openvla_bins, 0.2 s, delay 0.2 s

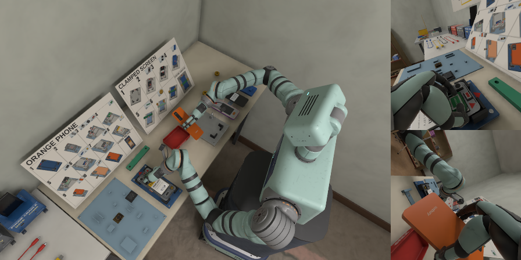R -30 -31 1141, -58 53 62, -43 45 -79, 69, tips 13 -1 104, 18 80 106, 3 81 105. L -211 203 1122, -47 16 87, 57 -69 44, 11, tips 15 -23 91, 14 -55 92, 5 -38 55. Base. Camera 1105, 7 -52 -85

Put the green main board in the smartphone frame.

128 128 128 128 128 128 171 128 128 128 128 128 128 128 128 128 128 129 129 128 128 128 0 128 128 128 128 128 128 128 128 128 128 128 128
